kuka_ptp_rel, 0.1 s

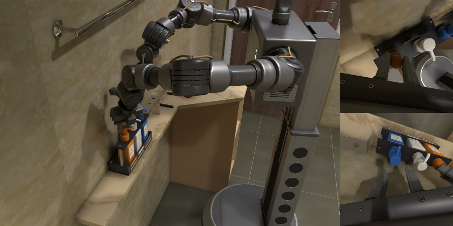R joints 106 -20 -107 55 -73 14 151, 586 116 1041, 21 6 -98, -28 96 0, 37. L joints 108 39 -123 93 -46 12 -86, 622 259 997, 24 -30 -93, -80 -60 -1, 25. Torso joints 769. Base. Camera 355 1272 1743, 7 -83 -55, -100 -9 0

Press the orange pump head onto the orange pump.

R: PTP_REL {A1 -0.08, A2 -0.22, A3 -0.24, A4 -0.61, A5 0.06, A6 0.28, A7 -0.34}
L: PTP_REL {A1 -0.65, A2 -0.10, A3 -0.05, A4 -0.34, A5 0.36, A6 -0.22, A7 -0.25}
L: GRIP(11.7)
